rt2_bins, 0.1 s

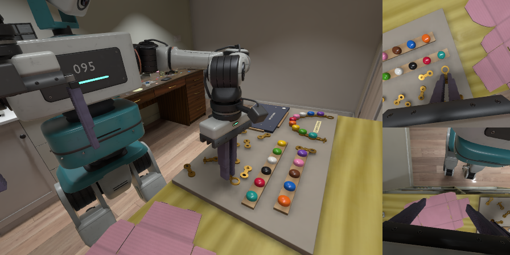R 305 -139 1053, 0 0 -100, 0 100 0, 128. L 446 172 886, 0 0 -100, -8 -100 0, 10. Base. Camera 666 -126 1221, -67 58 -47, 69 71 -10

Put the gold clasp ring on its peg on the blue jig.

0 128 128 128 128 128 128 0 126 141 130 128 128 130 255 128 128 128
